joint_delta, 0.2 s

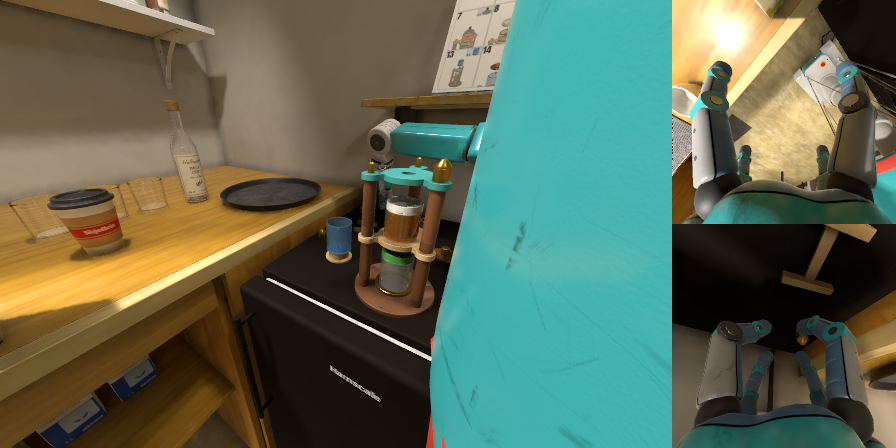R joints 1 65 5 81 46 -77 8, 377 -716 68, 19 -35 -92, 94 -21 28, 42, tips 0 -28 123, 28 0 123, 0 28 123, -28 0 123. L joints 91 38 -65 87 -84 99 -22, 477 104 288, 0 0 -100, 0 -100 0, 126, tips 0 73 123, 73 0 123, 0 -73 123, -73 0 123. Torso joints 526. Base. Head -58 25. Camera 125 -78 303, 48 -77 -42, -85 -53 0

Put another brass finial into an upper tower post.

R613485451357490532432500t500500500i500500500m500500500r500500500 B500500500
